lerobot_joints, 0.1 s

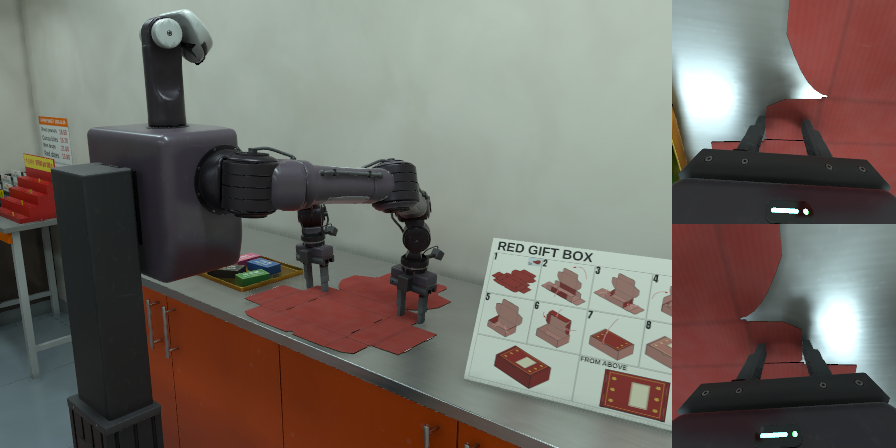R joints 84 19 -109 54 -67 11 127, 606 -163 15, 0 8 -100, 1 -100 -8, 52. L joints 90 19 -123 58 -58 19 135, 606 176 15, 0 -7 -100, 1 -100 7, 52. Torso joints 840. Base. Camera -594 -1089 620, 69 68 -24, 70 -72 -2
{"right_j1.pos": 84.4, "right_j2.pos": 19.2, "right_j3.pos": -109.3, "right_j4.pos": 53.7, "right_j5.pos": -66.9, "right_j6.pos": 11.3, "right_j7.pos": 126.8, "right_grip.pos": 47, "left_j1.pos": 90.3, "left_j2.pos": 19.3, "left_j3.pos": -122.6, "left_j4.pos": 58.3, "left_j5.pos": -58.4, "left_j6.pos": 19.3, "left_j7.pos": 134.8, "left_grip.pos": 47, "t1.pos": 840.0, "forward.pos": 0.0, "left.pos": 0.0, "turn_left.pos": 0.0}

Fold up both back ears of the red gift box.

{"right_j1.pos": 85.3, "right_j2.pos": 21.3, "right_j3.pos": -107.4, "right_j4.pos": 56.4, "right_j5.pos": -67.1, "right_j6.pos": 12.1, "right_j7.pos": 127.1, "right_grip.pos": 46, "left_j1.pos": 91.4, "left_j2.pos": 21.3, "left_j3.pos": -120.7, "left_j4.pos": 60.6, "left_j5.pos": -58.6, "left_j6.pos": 20.1, "left_j7.pos": 134.7, "left_grip.pos": 45, "t1.pos": 840.0, "forward.pos": -0.1, "left.pos": 0.0, "turn_left.pos": 0.0}
